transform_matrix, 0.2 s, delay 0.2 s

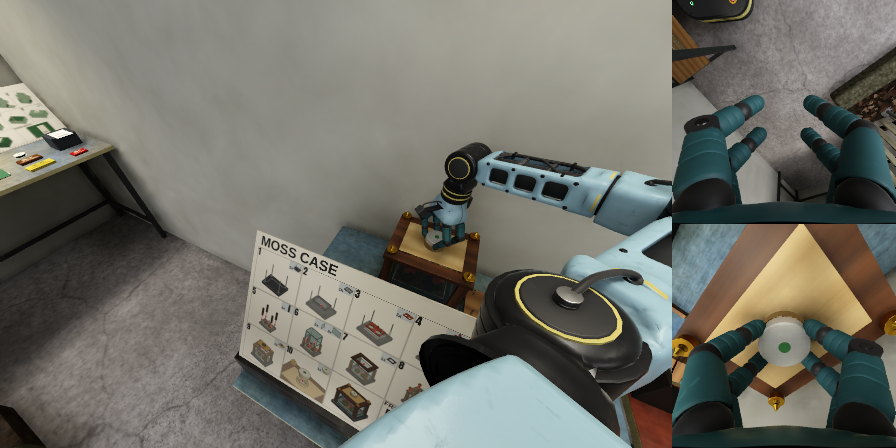R 297 -537 220, 0 -1 -100, 94 -35 1, 33, tips 19 -24 130, 19 25 131, -19 25 131, -19 -24 131. L 444 393 297, 1 0 -100, 10 100 0, 36, tips 19 26 131, 19 -26 131, -19 -26 131, -19 26 131. Base. Head -39 44. Camera 116 -52 699, 56 -45 -70, -62 -78 0
right matrix: 0.347 0.938 0.004 0.297 0.938 -0.347 -0.006 -0.537 -0.005 0.006 -1.000 0.220; gripper: 0.033; thumb: 0.019 -0.024 0.130; index: 0.019 0.025 0.131; middle: -0.019 0.025 0.131; ring: -0.019 -0.024 0.131
left matrix: -0.995 0.097 0.005 0.444 0.097 0.995 -0.001 0.393 -0.005 0.000 -1.000 0.297; gripper: 0.036; thumb: 0.019 0.026 0.131; index: 0.019 -0.026 0.131; middle: -0.019 -0.026 0.131; ring: -0.019 0.026 0.131
base: 0.000 0.000 0.000
head: -0.675 0.769

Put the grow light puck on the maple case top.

right matrix: 0.347 0.938 0.004 0.297 0.938 -0.347 -0.006 -0.537 -0.005 0.006 -1.000 0.218; gripper: 0.038; thumb: 0.019 -0.028 0.131; index: 0.019 0.029 0.131; middle: -0.019 0.028 0.131; ring: -0.019 -0.027 0.131
left matrix: -0.995 0.097 0.004 0.444 0.097 0.995 -0.001 0.393 -0.004 0.000 -1.000 0.297; ring: -0.019 0.025 0.131
